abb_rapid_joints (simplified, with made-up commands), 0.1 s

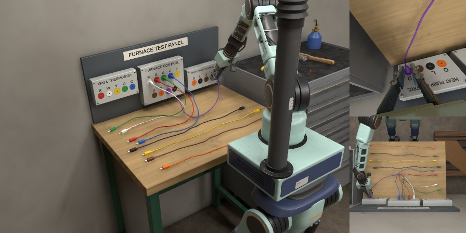R joints 26 51 1 79 39 23 -60, 724 -257 92, 57 1 -82, -1 100 0, 21. Torso joints 408. Base. Camera -622 742 785, 77 -42 -48, -51 -86 -6
MoveAbsJ [26.5,51.4,1.0,78.6,39.4,22.6,-60.0], v10, fine, tool0;
g_MoveTo 21.0;
Set_torso [408.2];
Set_base [0.0,0.0,0.0];

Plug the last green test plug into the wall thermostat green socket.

MoveAbsJ [26.8,50.1,1.2,80.2,39.4,22.5,-60.2], v80, fine, tool0;
Set_base [0.1,0.0,0.0];
